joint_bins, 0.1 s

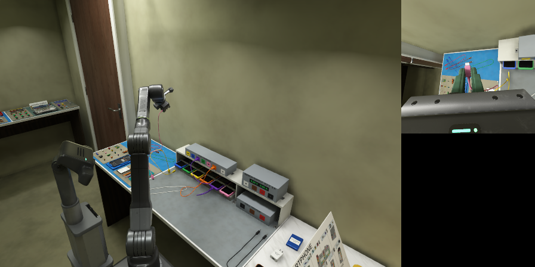R joints -49 36 22 -4 78 47, 578 474 475, 51 48 -72, 16 -87 -46, 11. Torso joints 324. Base. Camera -330 -733 1013, 65 63 -43, 70 -72 1

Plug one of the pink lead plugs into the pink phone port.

128 128 126 128 129 128 0 128 128 128 128
